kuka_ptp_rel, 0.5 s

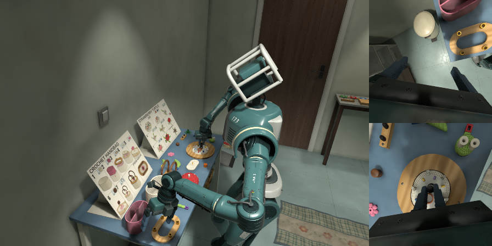R joints 33 88 -77 124 -139 67 128, 277 -451 52, 10 -33 -94, -96 -27 -1, 16. L joints 31 79 -37 115 -116 80 -15, 426 417 189, 28 13 -95, -70 -65 -30, 110. Torso joints 420. Base. Camera 256 1146 1003, 8 -89 -45, -100 -10 2

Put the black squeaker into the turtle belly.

R: PTP_REL {A1 -0.58, A2 -1.01, A3 -0.40, A4 -0.82, A5 -1.01, A6 -0.32, A7 0.68}
R: GRIP(0.0)
